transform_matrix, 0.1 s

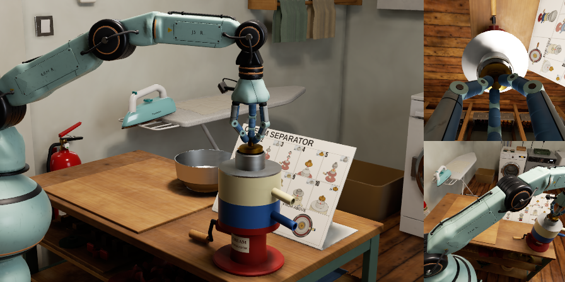R 381 -549 340, 0 0 -100, 90 -45 0, 11, tips 0 -10 147, 13 8 147, -13 8 146. Base. Camera -715 -1511 721, 68 68 -26, 71 -71 0
matrix: 0.446 0.895 0.004 0.381 0.895 -0.446 0.002 -0.549 0.003 0.003 -1.000 0.340; gripper: 0.011; thumb: 0.000 -0.010 0.147; index: 0.013 0.008 0.147; middle: -0.013 0.008 0.146
base: 0.000 0.000 0.000

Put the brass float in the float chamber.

matrix: 0.446 0.895 0.003 0.381 0.895 -0.446 0.006 -0.549 0.007 0.000 -1.000 0.317; gripper: 0.000; thumb: 0.000 -0.006 0.145; index: 0.008 0.005 0.144; middle: -0.008 0.005 0.144
